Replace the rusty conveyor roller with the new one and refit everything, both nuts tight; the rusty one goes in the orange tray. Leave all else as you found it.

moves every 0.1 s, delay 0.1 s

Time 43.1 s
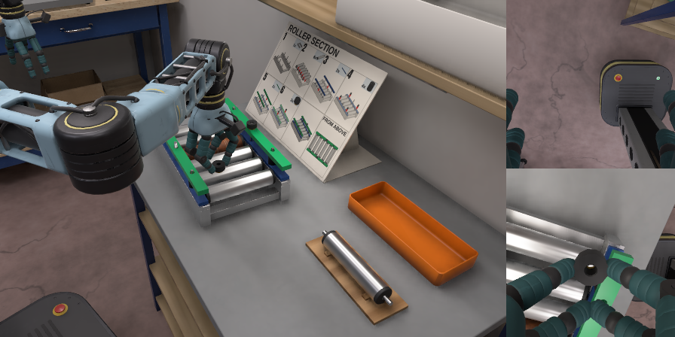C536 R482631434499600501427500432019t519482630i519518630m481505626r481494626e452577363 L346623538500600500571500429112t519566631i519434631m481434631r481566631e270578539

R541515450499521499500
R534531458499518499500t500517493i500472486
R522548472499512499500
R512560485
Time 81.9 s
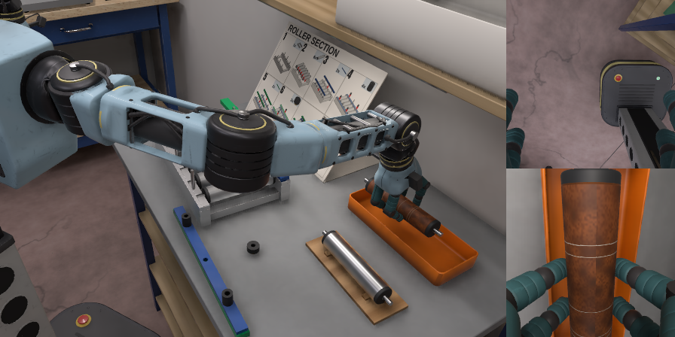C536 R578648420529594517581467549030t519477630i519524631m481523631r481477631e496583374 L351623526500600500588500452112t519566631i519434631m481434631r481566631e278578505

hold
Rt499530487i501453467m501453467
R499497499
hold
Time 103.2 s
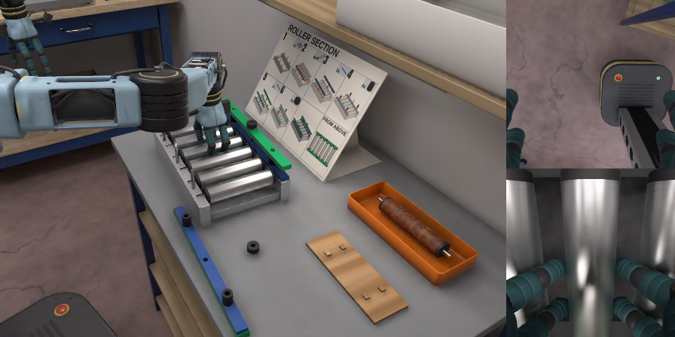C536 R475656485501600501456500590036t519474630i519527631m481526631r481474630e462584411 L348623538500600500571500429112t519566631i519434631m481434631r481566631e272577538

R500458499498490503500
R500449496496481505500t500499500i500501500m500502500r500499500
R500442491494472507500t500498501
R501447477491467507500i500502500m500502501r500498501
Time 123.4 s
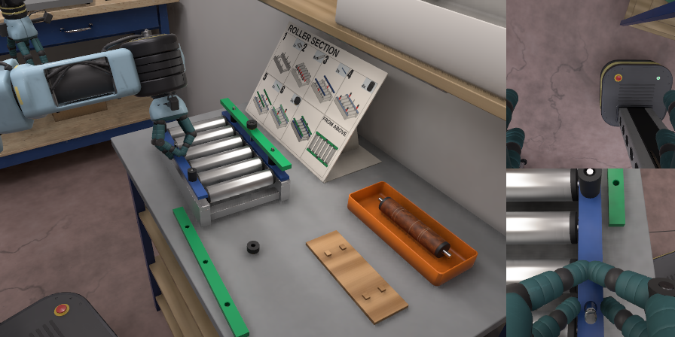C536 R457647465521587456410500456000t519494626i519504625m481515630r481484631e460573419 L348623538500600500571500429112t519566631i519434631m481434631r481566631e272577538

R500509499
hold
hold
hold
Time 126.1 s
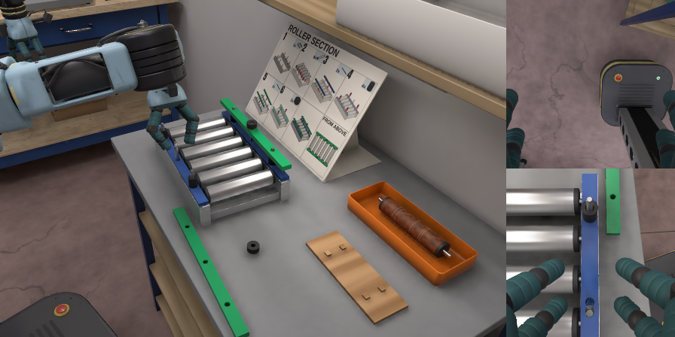C536 R457638464521588457410500456040t518472631i519528631m481528631r481472631e461567413 L347623538500600500571500429112t519566631i519434631m481434631r481566631e272577538

R520493433511501506500
R520498431511501506500
R520502432512501507500
R520508433512500507500
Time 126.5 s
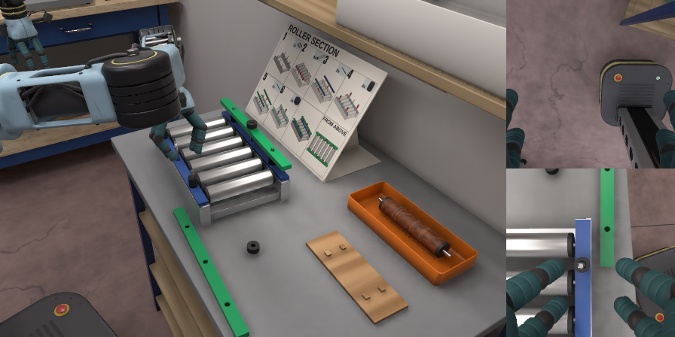C536 R464632443516594469410500456040t518472631i519528631m481528631r481472631e461569385 L348623537500600500571500429112t519566631i519434631m481434631r481566631e272577538

R520515434512500506500
R519523436512500506500
R518530438512501506500e449533440
R517535441511501506500e450531451
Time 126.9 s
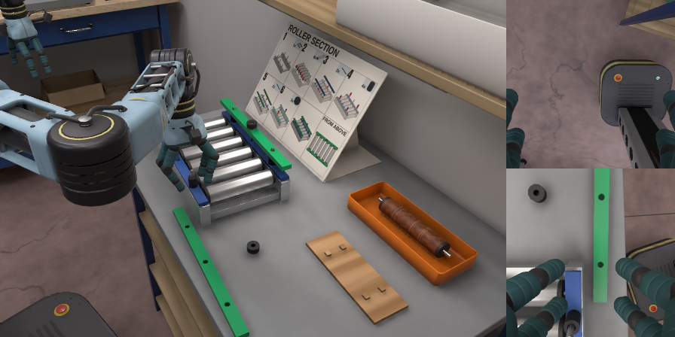C536 R469634425509598481410500456040t518472631i519528631m481528631r481472631e449579357 L348623537500600500571500429112t519566631i519434631m481434631r481566631e272577538

R515537445511501505500
R513533453509500504500
R510527462508500503500
R506516476
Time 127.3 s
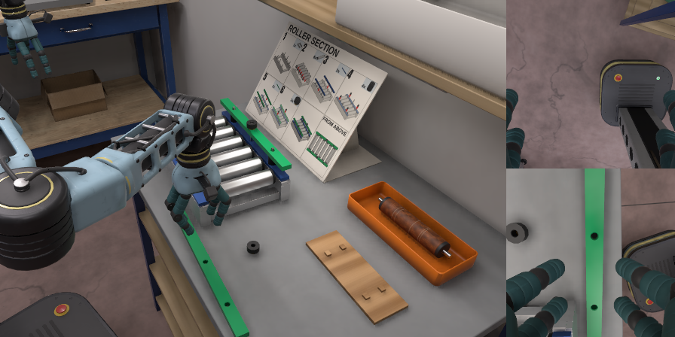C536 R476647405501600496410499456040t518472631i519528631m481528631r481472631e434588343 L348623537500600500571500429112t519566631i519434631m481434631r481566631e272577538

R502508488
hold
hold
hold
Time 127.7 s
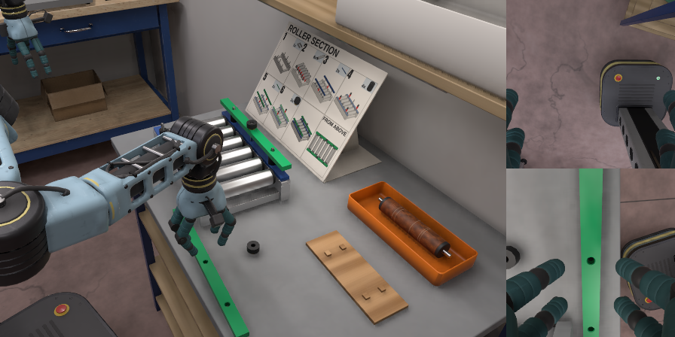C536 R477651399499600500410500456040t518472631i519528631m481528631r481472631e429589340 L348623537500600500571500429112t519566631i519434631m481434631r481566631e272577538

R499512500
R498525500500501499500
R498535500
R498537500
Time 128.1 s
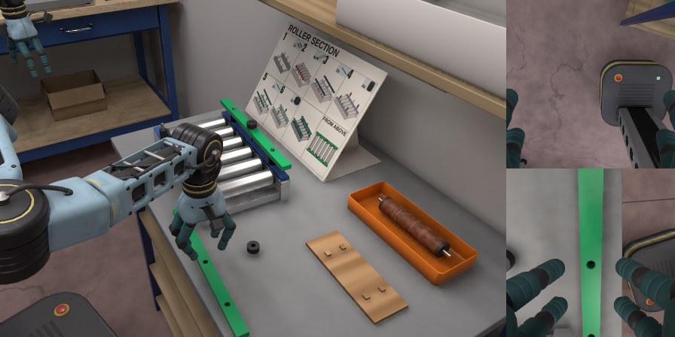C536 R477656399500600500410500457040t518472631i519528631m481528631r481472631e430589340 L348623537500600500571500429112t519566631i519434631m481434631r481566631e272577538

R499532500e510491505
R499524499
R499514499
hold
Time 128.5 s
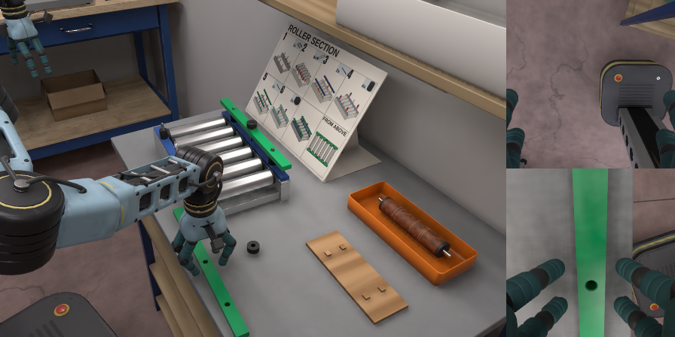C536 R477665399500600500410500457040t518472631i519528631m481528631r481472631e433587342 L348623537500600500571500429112t519566631i519434631m481434631r481566631e272577538

hold
hold
hold
Rt501512500i500488500m500488500r500512500
hold
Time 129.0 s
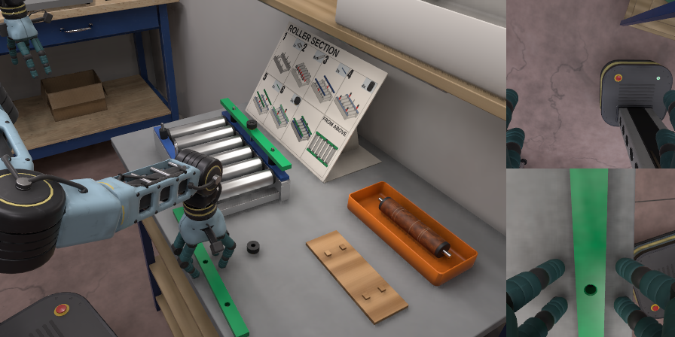C536 R477667399500600500410500457040t518472631i519528631m481528631r481472631e433586342 L348623537500600500571500429112t519566631i519434631m481434631r481566631e272577538

Rt500512500i500488500m500488500r500513500
Rt500504498i500495498m500494498r500506498
Rt500515493i500477489m500477489r500522489
Rt500526485i500461475m500462475r500538475
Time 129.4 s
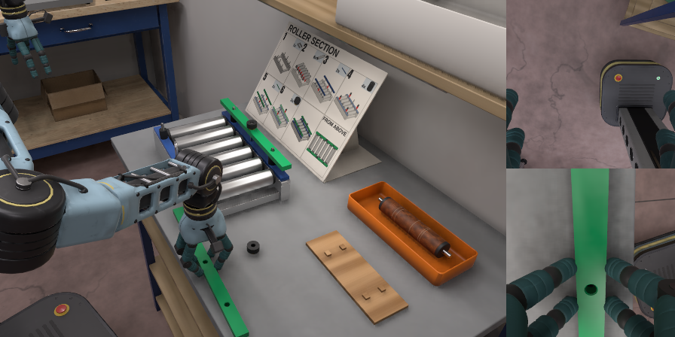C536 R477667399500600500410500457020t519482632i519519632m481519632r481482632e433586342 L348623537500600500571500429112t519566631i519434631m481434631r481566631e272577538

Rt500531482i500456468m500456468r500543468
Rt500529483
Rr500542469
hold
Ri500456467
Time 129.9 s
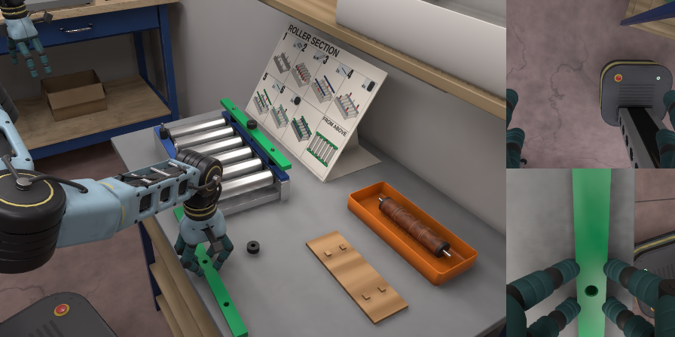C536 R477667399500600500410500457017t519484630i519517630m481517630r481484630e433586342 L348623537500600500571500429112t519566631i519434631m481434631r481566631e272577538

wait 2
R499494500
R499487500
R499473500
R499460500
R499450500
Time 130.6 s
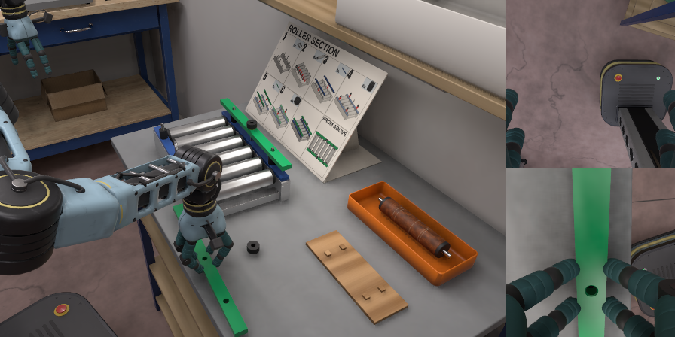C536 R477664399501600500410501457017t519484630i519517630m481517630r481484630e432586341 L348623537500600500571500429112t519566631i519434631m481434631r481566631e272577538

R499445500e493502496
R499442502e497504499
R498444505
R493454518
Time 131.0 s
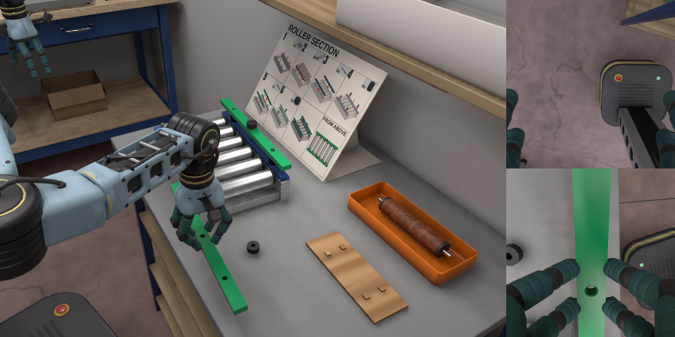C536 R477647400501600500410501457017t519484629i519517630m481517630r481484630e429587339 L348623537500600500571500429112t519566631i519434631m481434631r481566631e272577538

R488468533
R485482546
R483492552
R482498554
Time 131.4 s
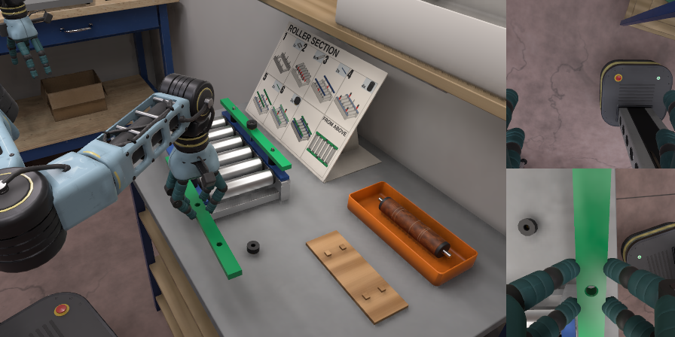C536 R474635408501600500410501457017t519484629i519517630m481517630r481484630e434585343 L348623537500600500571500429112t519566631i519434631m481434631r481566631e272577538

R481500555
R481501555
R481501556
R481501556
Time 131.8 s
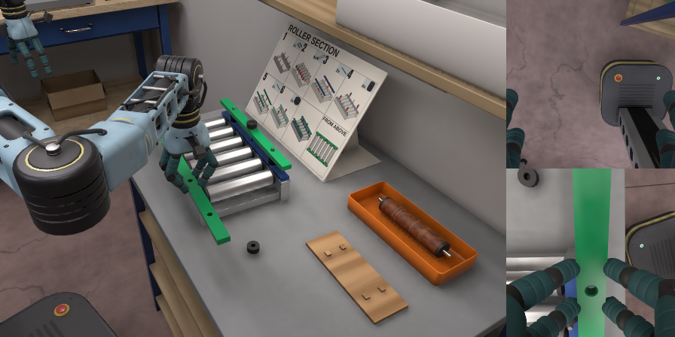C536 R469634426501600499410500457017t519484629i519517630m481517630r481484630e446580353 L348623537500600500571500429112t519566631i519434631m481434631r481566631e272577538

R481501556501499500500
R481501556e526483550
R481501555e523485554
R482500555e519485555
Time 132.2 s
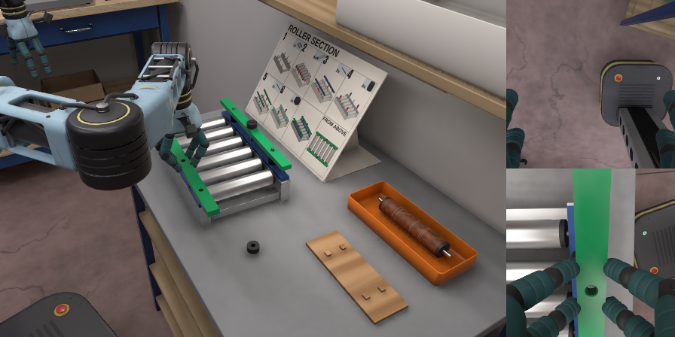C536 R464635442501600499410500457017t519484629i519517630m481517630r481484630e456576368 L348623538500600500571500429112t519566631i519434631m481434631r481566631e272577538

R482500554e515488556
R483501549
R486501541t500528484m500457467
R491500527
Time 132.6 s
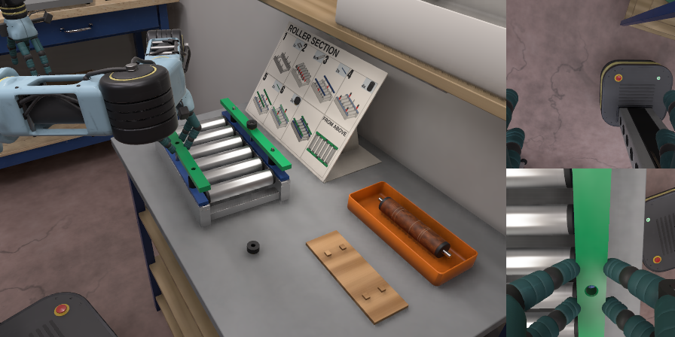C536 R457636461501600499410500456017t519484629i519517630m481517630r481484630e462571386 L348623538500600500571500429112t519566631i519434631m481434631r481566631e272577538

hold
hold
hold
hold
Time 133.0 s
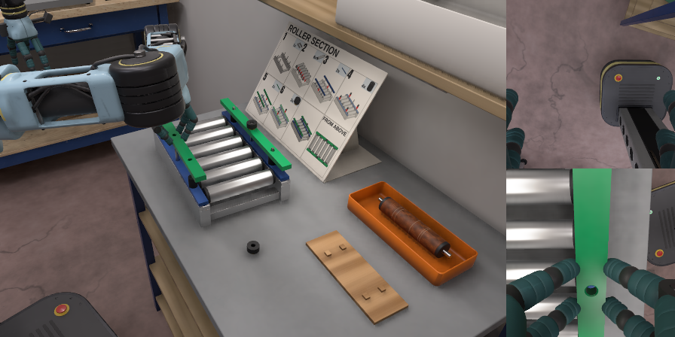C536 R455636468501600499410500456017t519484629i519517630m481517630r481484630e463570393 L348623538500600500571500429112t519566631i519434631m481434631r481566631e272577538

R499500499
R499500499500499501500
R500501499
R500501498500499502500
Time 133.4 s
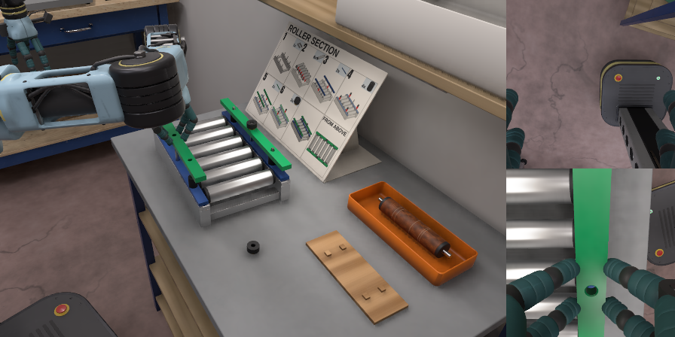C536 R455636468500600500410500456017t519484629i519517630m481517630r481484630e463571393 L348623538500600500571500429112t519566631i519434631m481434631r481566631e272577538

R501501498500499502500
R500502498
R500502499t500527485i500456466
R500503499
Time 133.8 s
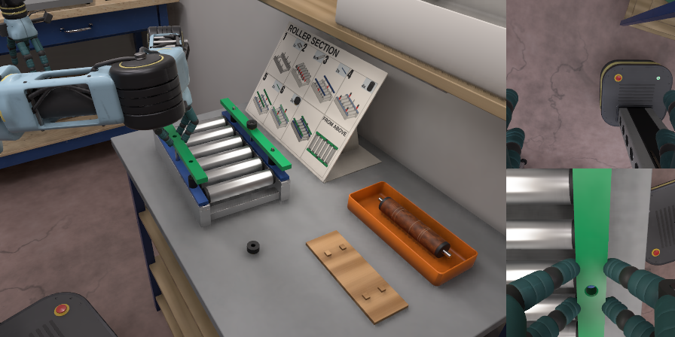C536 R455637468498600500411498455017t519484629i519517630m481517630r481484630e463571393 L348623538500600500571500429112t519566631i519434631m481434631r481566631e272577538

R500503499
R499505499
R499506499
R499508499
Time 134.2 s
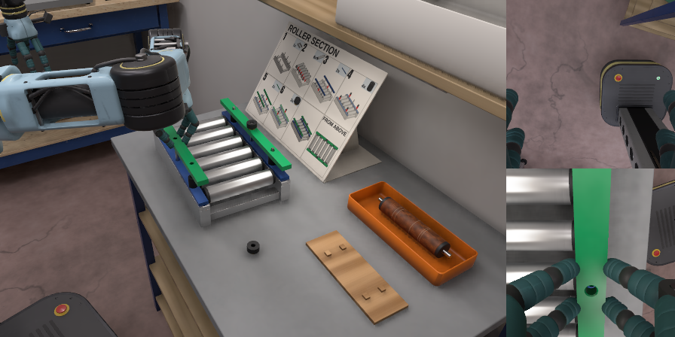C536 R455638468498600500411498455017t519484629i519517630m481517630r481484630e463572393 L348623538500600500571500429112t519566631i519434631m481434631r481566631e272577538

R499508499
R499507499
hold
hold
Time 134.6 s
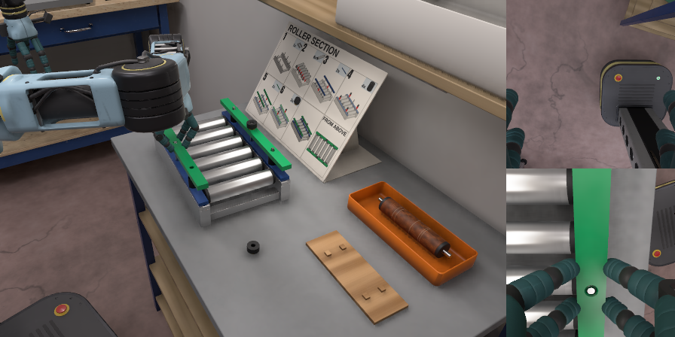C536 R455641468498600500411498455017t519484629i519517630m481517630r481484630e463573393 L348623538500600500571500429112t519566631i519434631m481434631r481566631e272577538

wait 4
R500499499
hold
hold
hold
R500500499500500501500
hold
R500503499
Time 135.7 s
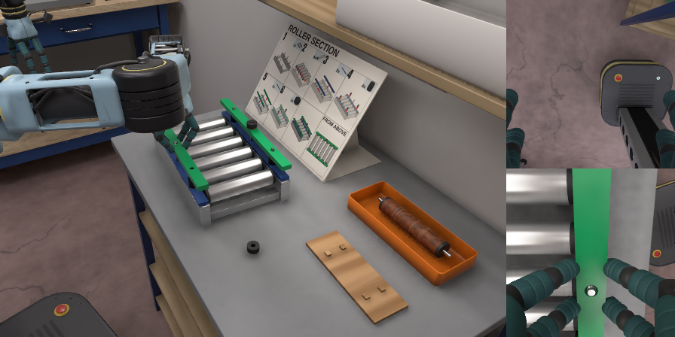C536 R455641468498600500411498455017t519484629i519517630m481517630r481484630e463573393 L348623538500600500571500429112t519566631i519434631m481434631r481566631e272577538

R499505499
R499508499
R499508499
R499506499
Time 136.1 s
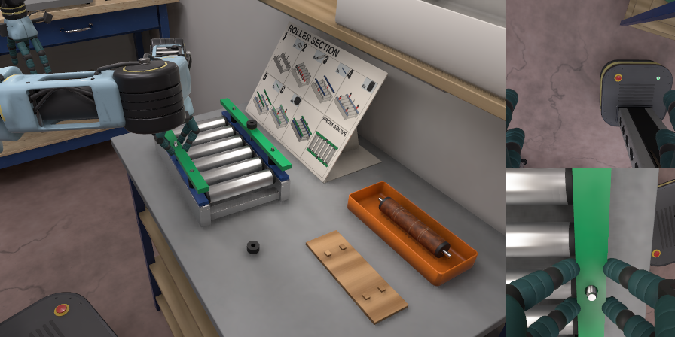C536 R455643468497600500411497455017t519484629i519517630m481517630r481484630e463573393 L348623538500600500571500429112t519566631i519434631m481434631r481566631e272577538

hold
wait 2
Rt500514494i500474487m500475487r500524488
Rt500501500i500501500m500501500r500501500
Rt500498500i500502500m500502500r500498500
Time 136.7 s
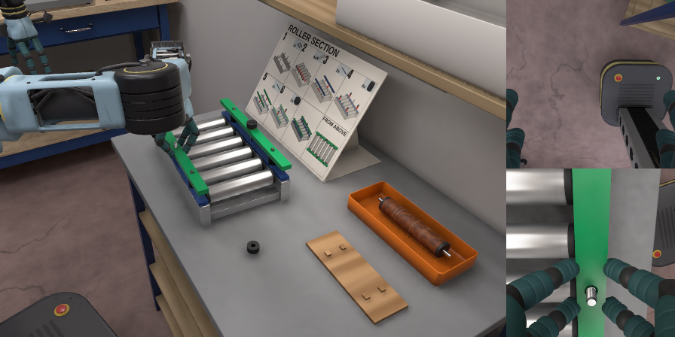C536 R455644468497600500411497455017t519484630i519517630m481517630r481484630e463574393 L348623538500600500571500429112t519566631i519434631m481434631r481566631e272577538

Rt500496500i500504500m500504500r500496500
Rt500489500i500510500m500510500r500489500
Rt500487501i500511500m500511500r500487500
R500500499t500492501i500508500m500508500r500491500
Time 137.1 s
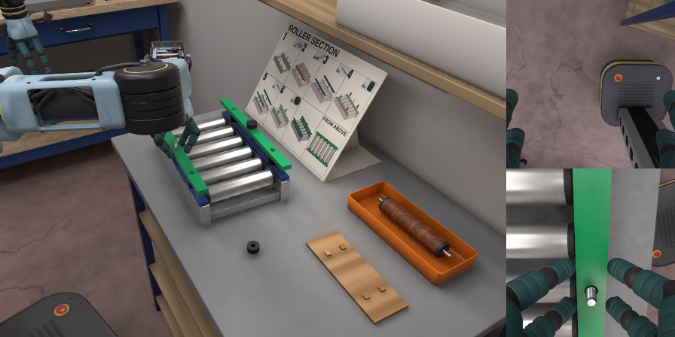C536 R455644468497600500411497455028t519478630i519523631m481522631r481478631e463574393 L348623538500600500571500429112t519566631i519434631m481434631r481566631e272577538

Ri500503500r500496500
hold
hold
R500492499
R500478499
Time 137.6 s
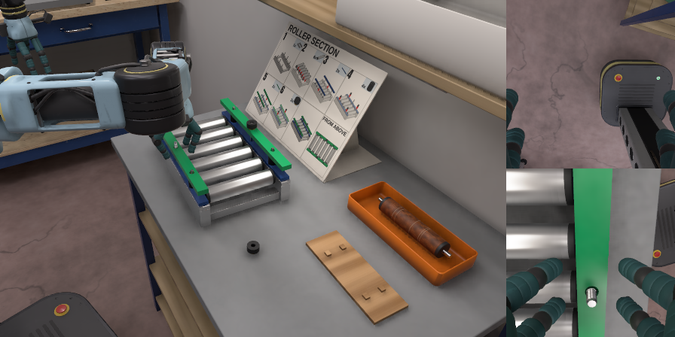C536 R455644468497600500411497455043t519470631i519530631m481530631r481470631e463574393 L348623538500600500571500429112t519566631i519434631m481434631r481566631e272577538

R507468490
R518468476e496492473
R530477460500501500500e493497461
R539487450e490502454
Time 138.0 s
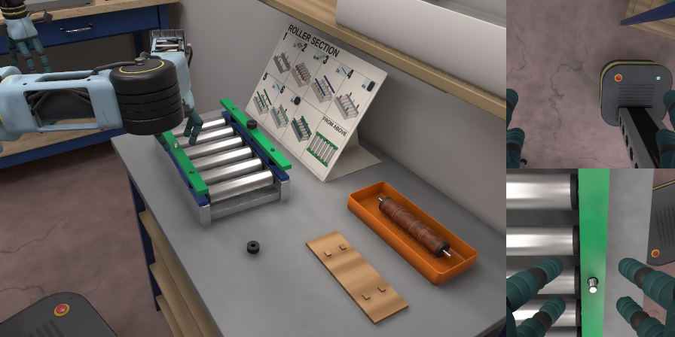C536 R457637466497600500411498455043t519470631i519530631m481530631r481470631e462572389 L347623538500600500571500429112t519566631i519434631m481434631r481566631e272577538

R543495445500502499500e486507450
R545499443e484509453
R545500443
R545500442499501499500
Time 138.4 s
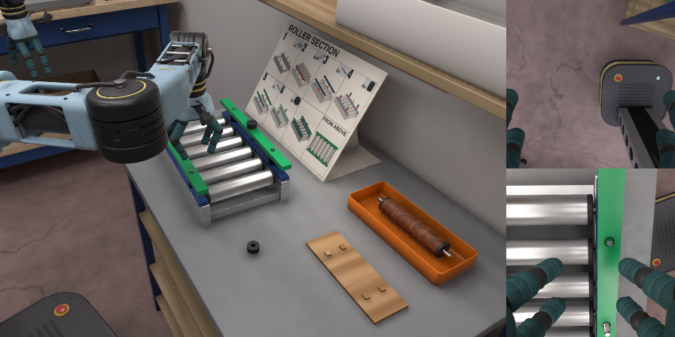C536 R471633449498600501410498456043t519470631i519530631m481530631r481470631e458573374 L348623537500600500571500429112t519566631i519434631m481434631r481566631e272577538

R545500442499502499500
R545501442
R544505443499502499500
R542512445499502499500
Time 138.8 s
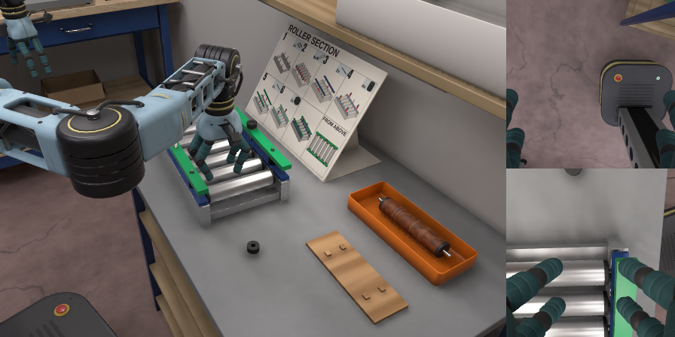C536 R485633431498600501409499458043t519470631i519530631m481530631r481470631e453577362 L348623537500600500571500429112t519566631i519434631m481434631r481566631e272577538

R535526454
R524544468499502498500
R513554482
R505552492
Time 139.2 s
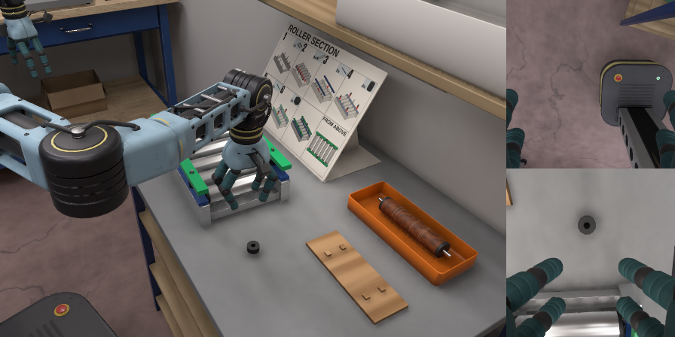C536 R497640416498600501409498460043t519470631i519530631m481530631r481470631e449580357 L348623537500600500571500429112t519566631i519434631m481434631r481566631e272577538

R501538497500501499500
R500522499
R499509499
hold
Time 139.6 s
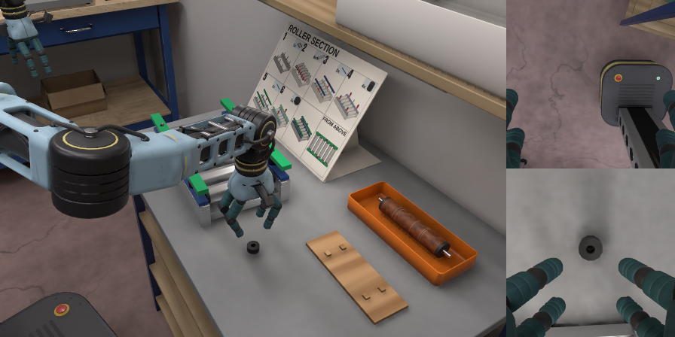C536 R499654414499600500408499461043t519470631i519530631m481530631r481470631e450581358 L348623537500600500571500429112t519566631i519434631m481434631r481566631e272577538

hold
hold
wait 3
R500499501
hold
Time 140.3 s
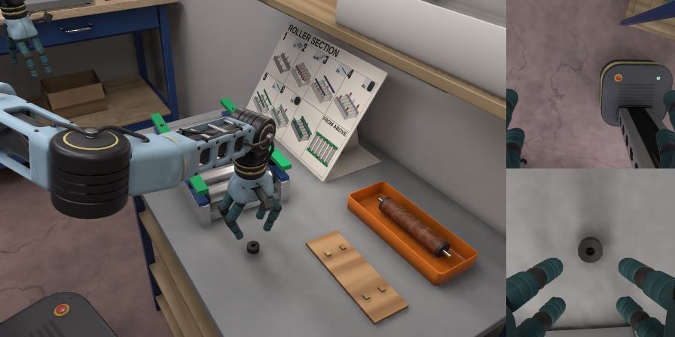C536 R499655414499600500408499461043t519470631i519530631m481530631r481470631e450581358 L348623537500600500571500429112t519566631i519434631m481434631r481566631e272577538

hold
R499499500
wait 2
R498510499500500499500
R497521499
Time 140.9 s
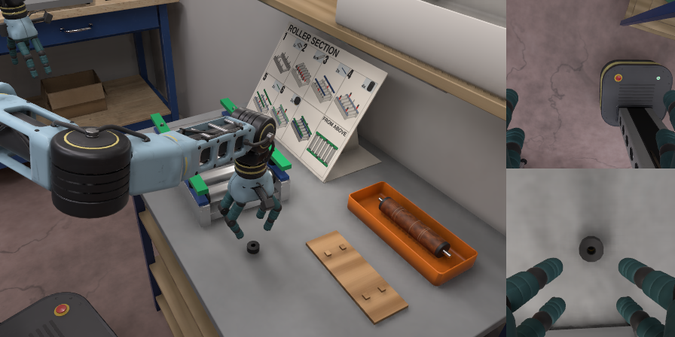C536 R499655414499600500408499461043t519470631i519530631m481530631r481470631e450581358 L348623537500600500571500429112t519566631i519434631m481434631r481566631e272577538

R497528499
R498527500500500499500
R499522500
R499517499
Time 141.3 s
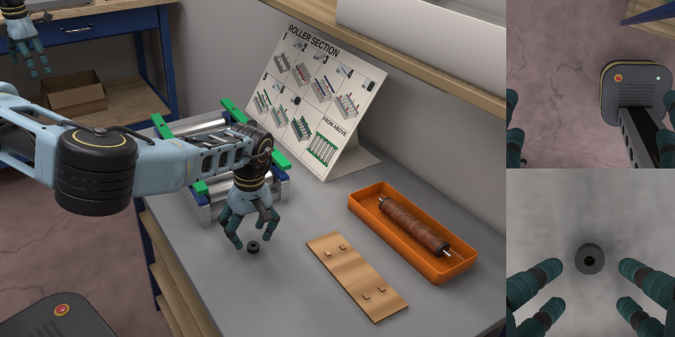C536 R499664414500600500408500461043t519470631i519530631m481530631r481470631e451582360 L348623537500600500571500429112t519566631i519434631m481434631r481566631e272577538

R499510499
hold
hold
hold
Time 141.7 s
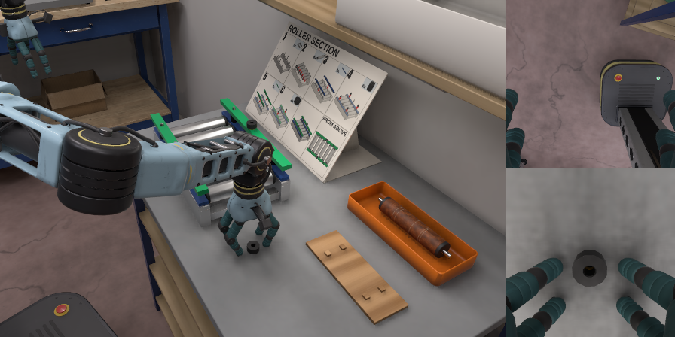C536 R499667414500600500408500461043t519470631i519530631m481530631r481470631e452582361 L348623537500600500571500429112t519566631i519434631m481434631r481566631e272577538

Rt499505500i500494500m500495500r500505500
Rt499512500i500488500m500489500r500511500
Rm500489500r500511500
Rt500510500i500489500m500489500r500511500
Rt500505500i500496500m500496500r500504500
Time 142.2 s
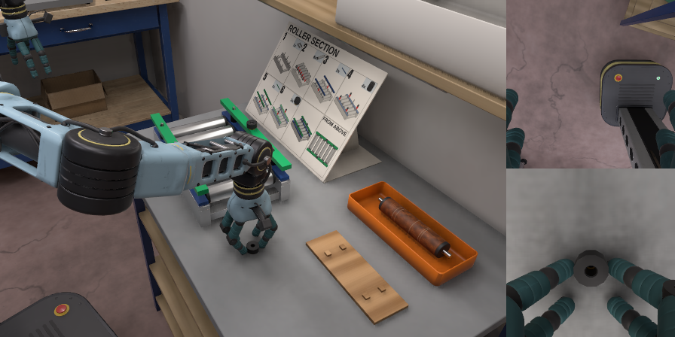C536 R499667414501600500408501461023t518481631i519520631m481521631r481480631e452582361 L348623537500600500571500429112t519566631i519434631m481434631r481566631e272577538

Rt500499500i500501500m500496500r500504500
Rt500504499i500493498m500496499r500504499
Rt500513495i500480492m500484493r500516493
Rt500520491i500470486m500474487r500525487
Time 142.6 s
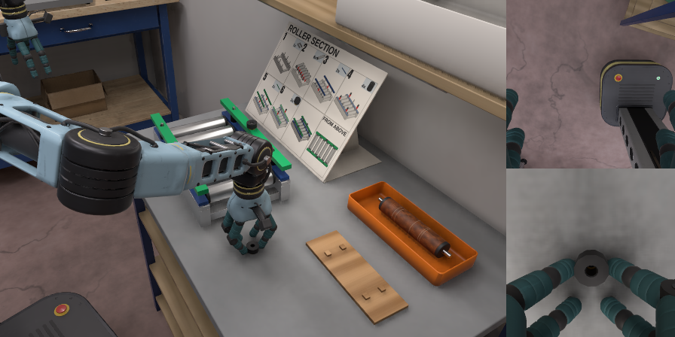C536 R499667414501600500408501461021t518482631i519519631m481515630r481485630e452582361 L348623537500600500571500429112t519566631i519434631m481434631r481566631e272577538

Rt500522490i500468483m500475486r500525486
Ri500467483m500482490r500518490
hold
hold
R499494500
